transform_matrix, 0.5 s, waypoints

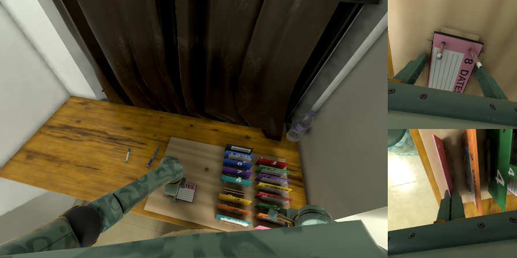R 141 -333 818, 1 0 -100, 95 -31 1, 1. L 344 48 776, -1 -1 -100, 95 -31 0, 92. Base. Camera 96 -7 1540, 60 -5 -80, -9 -100 0
right matrix: 0.306 0.952 0.009 0.141 0.952 -0.306 -0.002 -0.333 0.001 0.009 -1.000 0.818; gripper: 0.001
left matrix: 0.309 0.951 -0.007 0.344 0.951 -0.309 -0.010 0.048 -0.011 -0.004 -1.000 0.776; gripper: 0.092
base: 0.000 0.000 0.000

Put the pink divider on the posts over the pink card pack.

right matrix: 0.305 0.952 0.009 0.141 0.952 -0.305 -0.002 -0.334 0.000 0.009 -1.000 0.860; gripper: 0.000
left matrix: 0.315 0.946 0.069 0.347 0.949 -0.313 -0.044 0.040 -0.020 0.079 -0.997 0.798
